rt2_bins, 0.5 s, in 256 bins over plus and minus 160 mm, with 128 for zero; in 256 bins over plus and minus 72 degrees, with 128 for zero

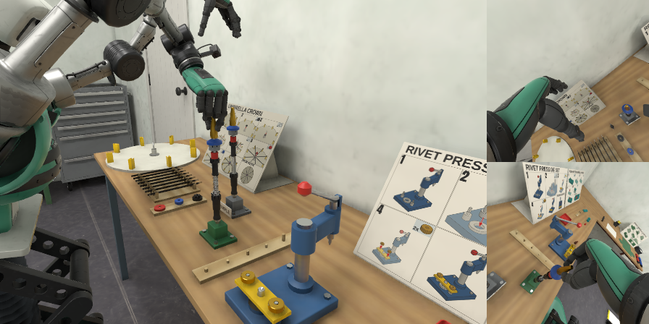R 478 -83 311, 0 0 -100, 32 -95 0, 3, tips 12 32 124, 17 58 126, 6 44 63, -10 41 57, -22 41 51. L 599 157 534, 0 0 -100, -100 0 0, 96, tips 15 12 123, 21 -106 124, 4 -106 125, -13 -107 122, -28 -104 102. Base. Camera 211 -779 468, 42 85 -32, 90 -44 -1

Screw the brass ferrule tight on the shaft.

0 128 129 129 128 128 35 255 129 129 128 128 128 128 128 128 128 127 128 128 128 128 128 128 128 128 128 128 128 0 128 128 128 128 128 128 128 128 128 128 128 128 128 128 128 128 128 128
